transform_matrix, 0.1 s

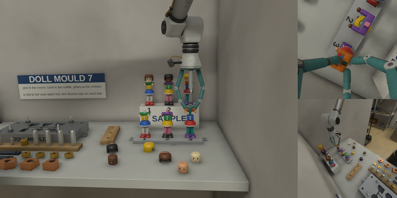R 307 -669 123, -1 2 -100, 95 -32 -2, 19, tips 0 -19 199, 11 7 199, -14 7 199. Base. Camera -541 -339 344, 96 -20 -20, -21 -98 -3
matrix: 0.318 0.948 -0.014 0.307 0.948 -0.317 0.016 -0.669 0.011 -0.019 -1.000 0.123; gripper: 0.019; thumb: 0.000 -0.019 0.199; index: 0.011 0.007 0.199; middle: -0.014 0.007 0.199
base: 0.000 0.000 0.000

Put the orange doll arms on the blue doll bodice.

matrix: 0.317 0.948 -0.014 0.307 0.948 -0.317 0.015 -0.669 0.010 -0.018 -1.000 0.110; gripper: 0.015; thumb: 0.000 -0.016 0.198; index: 0.010 0.005 0.199; middle: -0.013 0.006 0.199
